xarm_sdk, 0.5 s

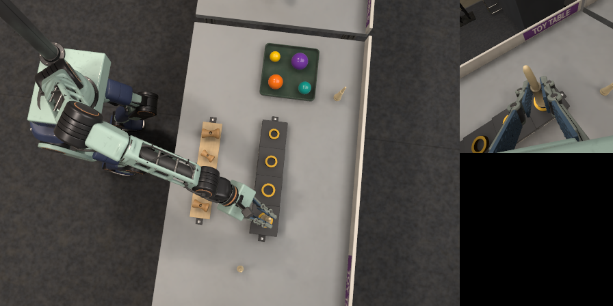R 717 -328 164, 68 -25 -69, -34 -94 1, 18. Base. Camera 609 -371 1499, -3 17 -98, 99 13 0
arm.set_servo_cartesian([716.6, -328.1, 163.8, 179.2, -46.4, -19.0])
arm.set_gripper_position(111)
base.move(0.0, 0.0, 0.0)

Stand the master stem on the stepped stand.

arm.set_servo_cartesian([716.4, -328.2, 150.2, 179.2, -46.4, -19.1])
arm.set_gripper_position(0)
base.move(0.0, -0.1, 0.0)
